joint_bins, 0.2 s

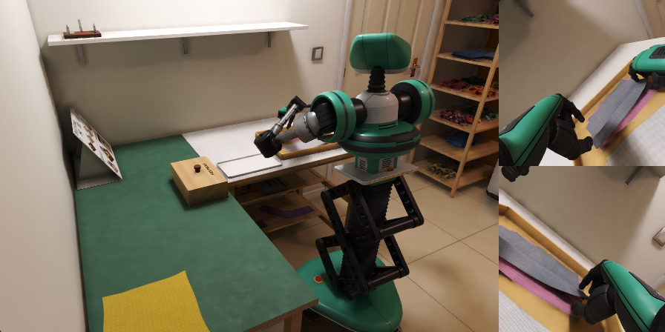R joints 46 37 -58 96 -5 -49 65, 631 -117 32, 46 3 -89, 88 8 46, 13, tips 15 27 124, 15 67 125, 6 44 74, -10 40 66, -21 39 59. L joints 54 34 -53 110 20 -75 47, 575 74 128, 25 1 -97, -95 18 -24, 17, tips 15 -24 124, 15 -69 125, 6 -44 74, -10 -40 66, -21 -39 60. Torso joints 245. Base. Camera -952 1008 815, 80 -37 -47, -42 -91 0

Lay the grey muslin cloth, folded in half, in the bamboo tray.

129 126 128 125 129 129 127 36 128 128 128 128 128 128 128 128 128 128 128 128 128 128 128 128 128 128 128 128 128 128 47 128 128 128 128 128 128 128 128 128 128 128 128 128 128 128 128 128 128 128
